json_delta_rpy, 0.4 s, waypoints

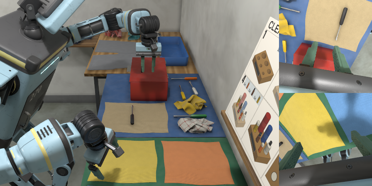R 469 -292 121, 12 37 -92, -23 -89 -39, 110. L 547 189 247, -1 0 -100, -99 -15 1, 35. Base. Camera 675 -975 769, -12 87 -48, 99 14 0

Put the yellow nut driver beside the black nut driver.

{"right": {"position": {"x": 74.3, "y": 140.9, "z": 37.5}, "rotation": {"roll": -19.4, "pitch": -9.9, "yaw": 17.9}}, "left": {"position": {"x": -0.3, "y": -0.1, "z": 0.6}, "rotation": {"roll": -0.1, "pitch": 0.0, "yaw": 0.0}}}
